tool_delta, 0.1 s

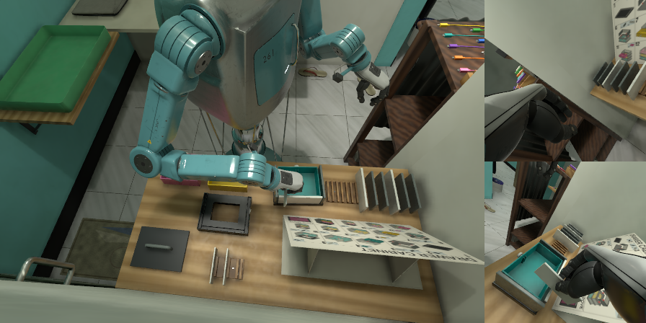R 94 738 306, -1 99 11, 100 1 -5, 0, tips 15 40 124, 21 54 125, 4 54 126. L 374 650 571, 10 99 1, -93 9 36, 16, tips 15 -31 124, 21 -62 125, 4 -62 125. Base. Camera 878, -5 88 48, 100 6 0

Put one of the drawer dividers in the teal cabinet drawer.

R538533504499499500500t502516494i499490496m500494497 L500500500500500500501t500500500i500500499m500500500 B500500500
